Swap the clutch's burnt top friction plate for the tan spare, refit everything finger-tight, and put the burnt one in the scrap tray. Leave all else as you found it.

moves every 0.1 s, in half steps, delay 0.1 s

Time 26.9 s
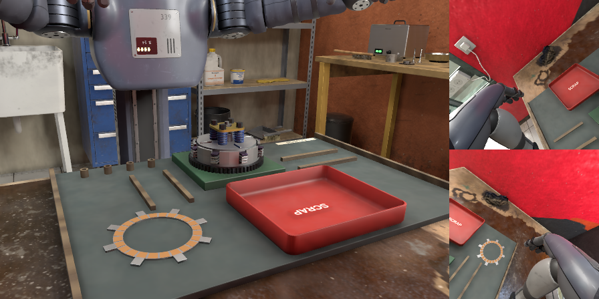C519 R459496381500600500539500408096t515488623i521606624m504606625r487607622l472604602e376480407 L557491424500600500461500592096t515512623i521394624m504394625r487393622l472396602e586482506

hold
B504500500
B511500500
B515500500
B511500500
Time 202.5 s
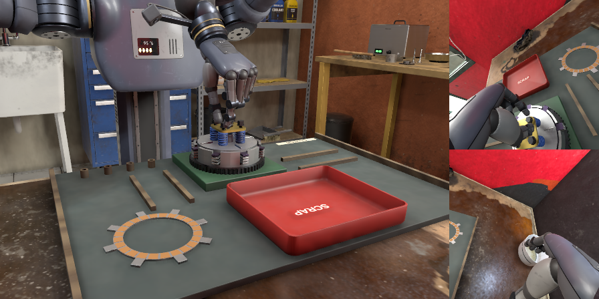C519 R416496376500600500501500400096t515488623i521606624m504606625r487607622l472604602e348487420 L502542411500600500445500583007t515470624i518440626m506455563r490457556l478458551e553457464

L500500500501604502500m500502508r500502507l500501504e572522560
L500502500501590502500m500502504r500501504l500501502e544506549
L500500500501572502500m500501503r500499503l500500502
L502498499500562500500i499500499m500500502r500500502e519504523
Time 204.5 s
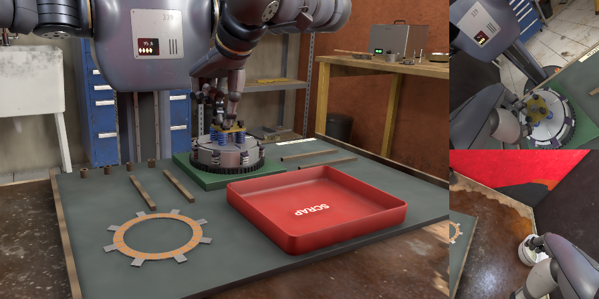C519 R417496376500600500501500400096t515488623i521606624m504606625r487607622l472604602e348487420 L502543411498600500535501406006t515468624i515438626m506456574r490460566l478461559e551493450

L503502501499602496500t500496500i501507500e449458483
L502502499499562498500t500499500i500503499
L502502499500522500500t500494498i501507497m500500499
Lt501489496i502512495m500500497r500500497l500500497
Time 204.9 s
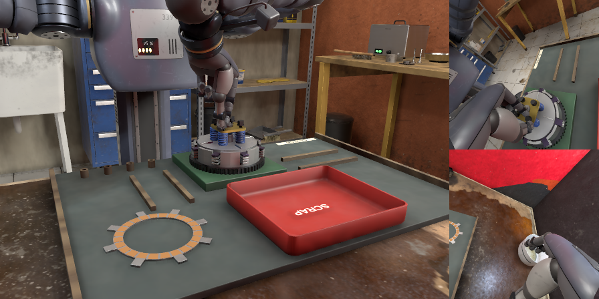C519 R416496376500600500501500400096t515488623i521606624m504606625r487607622l472604602e348487420 L502543411500600500468500405001t515466625i516443626m506456574r490460566l478461559e541484446

Lt502486495i503515494l501500497
L502500499499492498500m500500497r500500497
L502500499499458498500m500500497r500500497l501499498e513502506
L502500499498420501500m500500497r500500497l501499498
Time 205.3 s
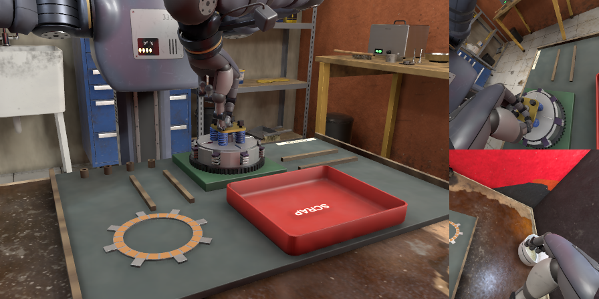C519 R416496376500600500501500400096t515488623i521606624m504606625r487607622l472604602e348487420 L502543411500600500467500406000t515464624i516444625m506456572r490460563l479461557e541484446

L502500499498402501500m500500497l500500498e546508519
L502500499501400502500m500500497r500500497l500500498
L502500499501400502500e565504537
L502500499500400500500m500500497r500499497l500499498
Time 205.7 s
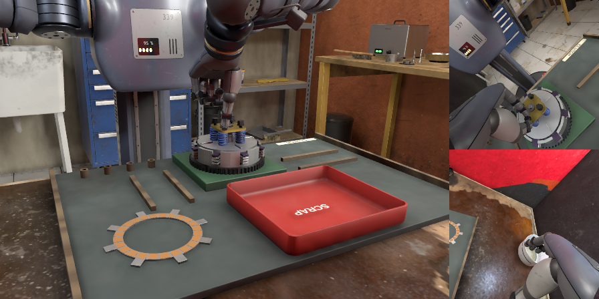C519 R417496376500600500501500400096t515488623i521606624m504606625r487607622l472604602e348487420 L502543411500600500533500406000t514464624i517444625m506456568r490460560l479460554e549486450

L502500499498400501500e571490552
L502500499498398501500t504487496m500500497l500499498
L502500499499398503500e565476565
L502500499499400503500m500499498r499499499l500499499
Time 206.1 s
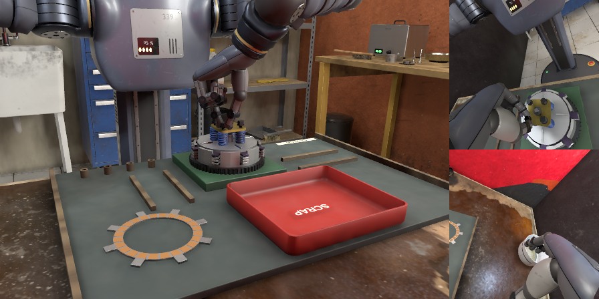C519 R416496376500600500501500400096t515488623i521606624m504606625r487607622l472604602e348487420 L502543411501600500589499454000t514464624i517444625m506456565r490459557l478459552e564484461

L502500499500400500500
L502500499500400500500e526440557
L502500499499408503500r500498499
L500500500499416503500e479402534
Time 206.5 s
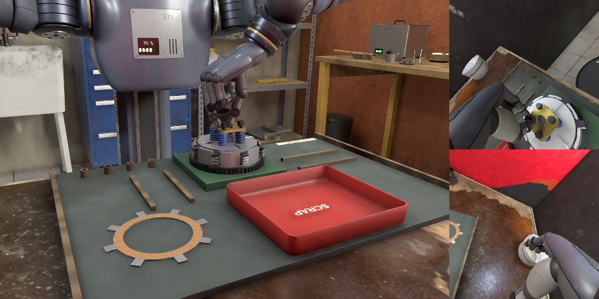C519 R417496376500600500501500400096t515488623i521606624m504606625r487607622l472604602e348487420 L502543411501600501596498527000t516464624i517444625m506455563r490459556l478458551e573475474

L500500500498432501500
L501500502498456501500
L501500502500472500500
L500500500500478500500
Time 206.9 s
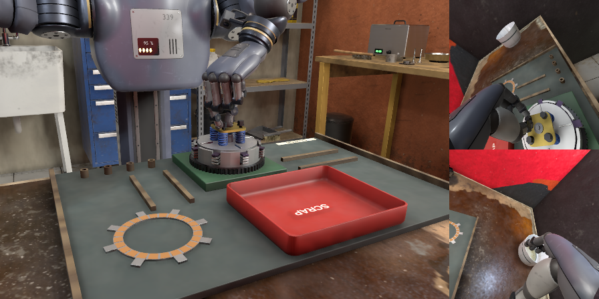C519 R416496376500600500501500400096t515488623i521606624m504606625r487607622l472604602e348487420 L502543411500600500572500570000t515464624i517444625m506455563r490457556l478458551e566456478

L500500500500478500500
L500500500500478500500i501513495
L500500500499478498500e438452496
L500500500502478499500e456468497
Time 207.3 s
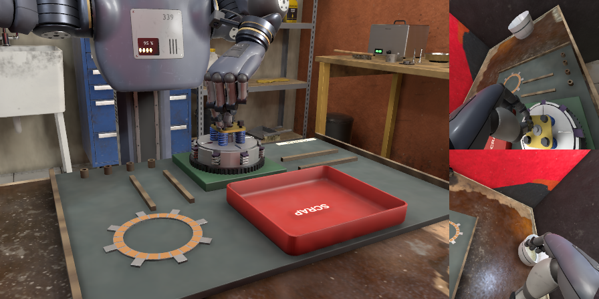C519 R417496376500600500501500400096t515488623i521606624m504606625r487607622l472604602e348487420 L502543411500600500560500580000t516464624i517444625m506455563r490457556l478458551e555444478

L501500502503478501500e473482497
L501502502500472500500e508504499
L501500502500458500500
L502498499498446501500
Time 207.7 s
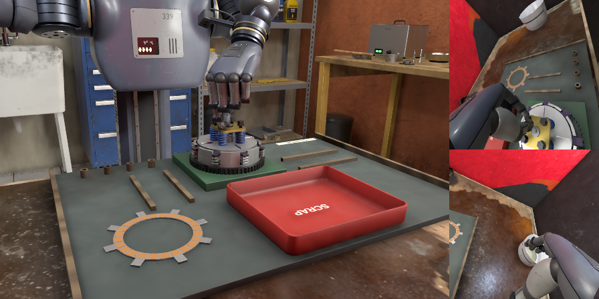C519 R416496376500600500501500400096t515488623i521606624m504606625r487607622l472604602e348486420 L502543411500600501543499590000t517464624i516444625m507455563r490457556l478458551e550440478

L501498497498442501500
L499498498500428500500e509534473
L498496501500416500500e493534460
L500496500500440500500
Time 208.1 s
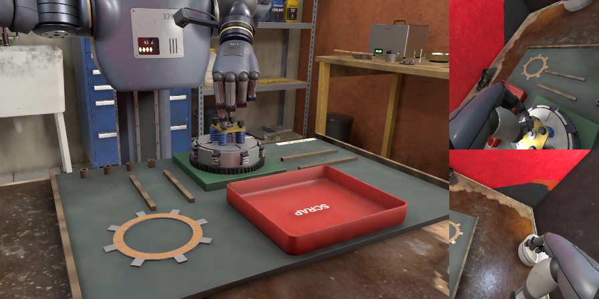C519 R417496376500600500501500400096t515488623i521606624m504606625r487607622l472604602e348487420 L502543411500600500499500600000t517464624i516444625m507455563r490457556l478458551e555447474

L500498500500476500500
hold
hold
L500504500t499487495
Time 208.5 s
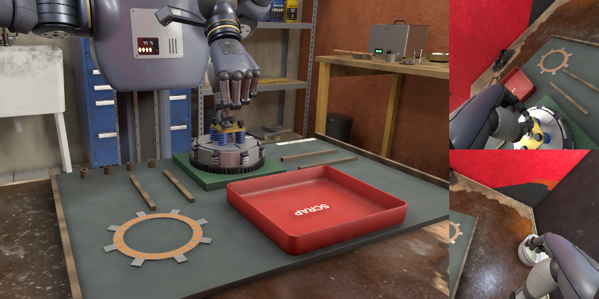C519 R416496376500600500501500400096t515488623i521606624m504606625r487607622l472604602e348487420 L502542410500600500472500596000t517464624i516444625m507455563r490457556l478458551e553449471

Lt500490497i502510497
L500502500t500497499i501503499
Lt501501500i500499500
Lt501502500i500498500
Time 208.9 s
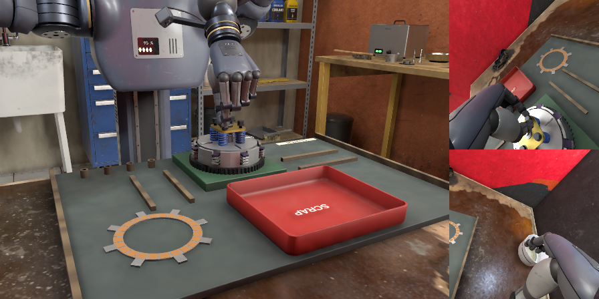C519 R417496376500600500501500400096t515488623i521606624m504606625r487607622l472604602e348487420 L502543411500600500472500596000t517464624i516444626m507455563r490457556l478458551e553449470

Lt500503500i499497500
Lt500502500
hold
Lt499500500i499498500m500501505r500502504l501502502
